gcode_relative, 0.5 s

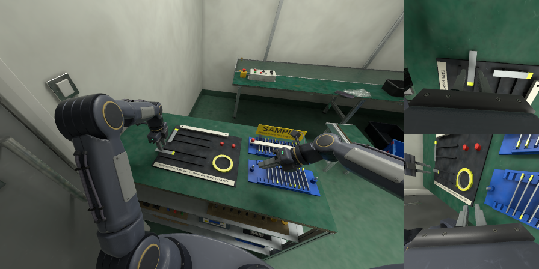R 444 -138 126, 5 67 -74, 31 -72 -62, 15. L 499 344 55, 0 0 -100, 100 -3 0, 27. Base. Camera 52 20 635, 69 17 -70, 24 -97 0

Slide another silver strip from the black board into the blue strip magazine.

T1 G91 G1 X-0.1 Y0.1 Z0.0
T2 G91 G1 X1.2 Y27.9 Z-21.4 A0.0 B0.1 C0.6 S27.0
